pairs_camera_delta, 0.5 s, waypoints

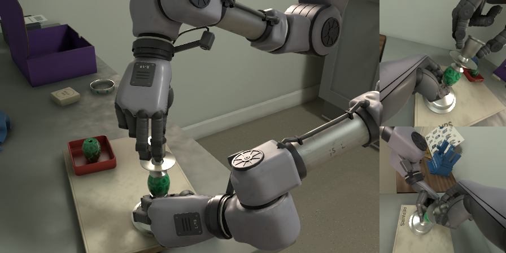R -53 32 703, 0 85 52, -17 51 -84, 24, tips 14 26 124, 22 66 126, 5 65 124, -11 40 58, -27 39 53. L -54 128 756, -32 1 95, 93 -16 32, 16, tips 15 -30 123, 21 -58 125, 5 -64 126, -12 -43 56, -28 -40 51. Base. Camera 562, 0 -85 -52

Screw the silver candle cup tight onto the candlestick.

R: position x=+1 y=+0 z=+1 rotation rx=+0.3 ry=-48.4 rz=-29.7 grip=+1 thumb thumb_x=+1 thumb_y=+0 thumb_z=+1 index index_x=+0 index_y=-2 index_z=+0 middle middle_x=+0 middle_y=+1 middle_z=+1 ring ring_x=+0 ring_y=+0 ring_z=+8 little little_x=+0 little_y=-1 little_z=+6 | L: position x=+3 y=+3 z=+3 rotation rx=+0.2 ry=+0.3 rz=-0.5 grip=-15 thumb thumb_x=+4 thumb_y=-27 thumb_z=-10 index index_x=-1 index_y=+18 index_z=-8 middle middle_x=+0 middle_y=+10 middle_z=-3 ring ring_x=+0 ring_y=+0 ring_z=+0 little little_x=+0 little_y=+1 little_z=+1 | base forward=+0 left=+0 turn_left=+0.0
